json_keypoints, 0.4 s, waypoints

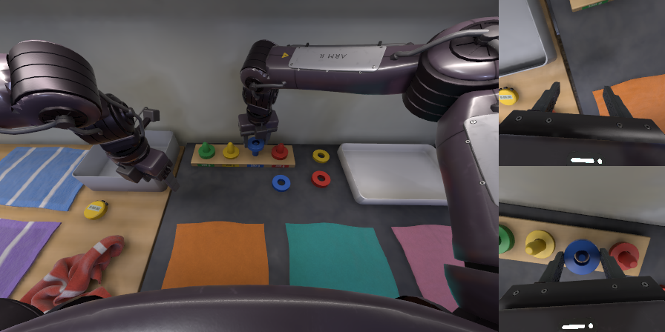R 576 -20 79, 17 3 -98, 21 -98 0, 59. L 383 227 131, 9 -3 -100, -34 -94 0, 73. Base. Head 0 52. Camera 131 2 522, 61 0 -79, 0 -100 0
{"right": {"points": [554.8, -24.2, 197.2, 567.3, 18.5, 79.0, 583.7, -58.9, 79.2]}, "left": {"points": [372.4, 230.2, 250.6, 367.0, 183.1, 131.1, 398.5, 270.0, 131.2]}, "base": [0.0, 0.0, 0.000], "head": [0.001, 0.909]}

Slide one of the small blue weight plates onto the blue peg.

{"right": {"points": [554.0, -24.3, 187.3, 567.5, 13.5, 69.0, 581.9, -54.2, 69.2]}, "left": {"points": [372.6, 230.2, 250.7, 367.1, 183.1, 131.1, 398.5, 270.1, 131.2]}, "base": [-0.2, 0.0, 0.000], "head": [-0.001, 0.908]}
